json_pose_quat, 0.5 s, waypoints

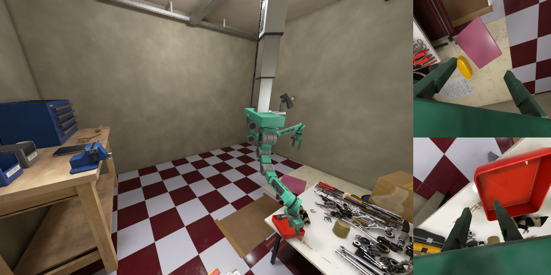R 59 -699 78, 26 4 -97, -16 99 0, 47. L 518 169 301, 0 0 -100, 0 100 0, 104. Base. Camera -483 -1364 928, -3 95 -32, 100 3 0
{"right": {"position": [0.059, -0.699, 0.078], "rotation": [0.131, -0.081, 0.988, 0.010], "gripper": 0.047}, "left": {"position": [0.518, 0.169, 0.301], "rotation": [0.000, 0.000, 1.000, 0.000], "gripper": 0.104}, "base": [0.000, 0.000, 0.000]}

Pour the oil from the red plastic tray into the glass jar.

{"right": {"position": [0.072, -0.698, 0.035], "rotation": [0.131, -0.081, 0.988, 0.009]}}
